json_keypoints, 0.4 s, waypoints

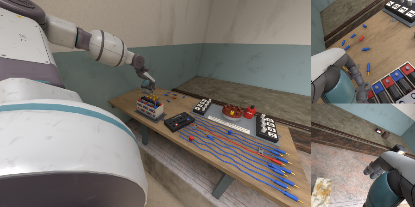R 805 -215 359, 0 0 -100, 100 -1 0, 119, tips 21 -14 152, 30 130 154, 6 130 155. L 384 784 143, -19 -13 -97, -86 -47 23, 4, tips 24 -40 133, 27 -73 135, 9 -55 79. Base. Head 70 31. Camera 193 85 496, 29 80 -52, 94 -34 0
{"right": {"points": [804.6, -214.9, 479.2, 735.1, -214.1, 359.2, 874.1, -215.2, 359.2], "thumb": [21.3, -13.6, 151.9], "index": [29.9, 129.6, 153.6], "middle": [5.7, 130.3, 154.5]}, "left": {"points": [406.8, 799.5, 259.7, 374.0, 778.8, 145.5, 394.2, 789.8, 140.1], "thumb": [24.0, -40.1, 133.0], "index": [27.2, -73.1, 135.4], "middle": [8.7, -55.2, 78.8]}, "base": [0.0, 0.0, 0.000], "head": [1.222, 0.544]}

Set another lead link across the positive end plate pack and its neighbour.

{"right": {"points": [804.7, -215.2, 479.1, 735.2, -214.4, 359.1, 874.2, -215.6, 359.0]}, "left": {"points": [397.4, 813.7, 248.2, 366.0, 792.5, 133.9, 382.5, 802.7, 129.2], "thumb": [24.8, -45.5, 131.0], "index": [28.2, -66.9, 132.6], "middle": [8.8, -55.3, 78.8]}}
